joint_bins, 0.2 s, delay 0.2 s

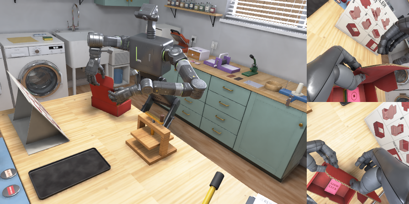R joints 107 1 -84 50 91 -99 48, 549 21 1019, -53 -2 -85, 85 2 -53, 37, tips 16 25 123, 21 76 126, 4 76 125, -13 77 121, -28 78 110. L joints 64 53 -64 106 90 -30 76, 522 73 948, -10 -96 -27, -95 1 31, 1, tips 18 -32 123, 21 -47 124, 6 -49 124, -12 -50 120, -26 -50 109. Torso joints 233. Base. Camera 1421 884 1522, -77 -44 -46, -54 84 10

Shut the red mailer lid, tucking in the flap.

128 129 128 130 129 128 129 131 127 125 129 128 128 128 128 128 128 128 128 128 128 128 128 128 128 128 128 128 128 128 0 128 128 128 128 128 128 128 128 128 128 128 128 128 128 128 128 128 128 128
